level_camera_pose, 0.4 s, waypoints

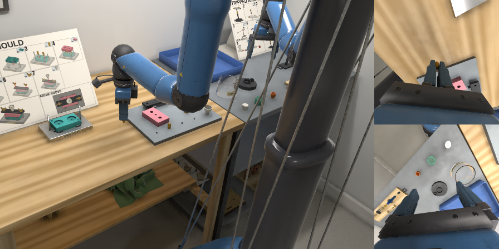R 369 646 1505, 0 100 0, -99 0 -16, 94. L -147 763 1151, 1 100 0, -6 0 100, 11. Base. Camera 844, 5 56 83, 100 -10 0
R592662626500600500401500484094 L463691538501600500494500600011 B500500500

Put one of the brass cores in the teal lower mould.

R592661626 L426690537500600500497500600000
